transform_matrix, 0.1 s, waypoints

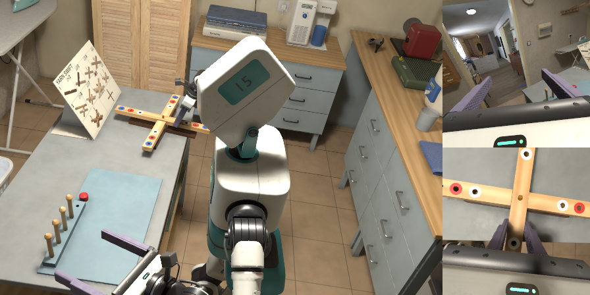R 292 -617 62, 34 -7 -94, -19 -98 0, 39. L 417 404 406, 90 -43 -7, -44 -89 -10, 128. Base. Camera 223 953 1151, -7 -79 -61, -99 -1 13
right matrix: 0.921 -0.187 0.343 0.292 -0.175 -0.982 -0.065 -0.617 0.349 0.000 -0.937 0.062; gripper: 0.039
left matrix: 0.021 -0.440 0.898 0.417 -0.117 -0.893 -0.435 0.404 0.993 -0.096 -0.070 0.406; gripper: 0.128
base: 0.000 0.000 0.000

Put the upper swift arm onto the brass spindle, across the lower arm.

right matrix: 0.924 -0.184 0.337 0.292 -0.174 -0.983 -0.060 -0.617 0.342 -0.003 -0.940 0.059; gripper: 0.029
left matrix: 0.021 -0.440 0.898 0.416 -0.117 -0.893 -0.435 0.405 0.993 -0.096 -0.070 0.406
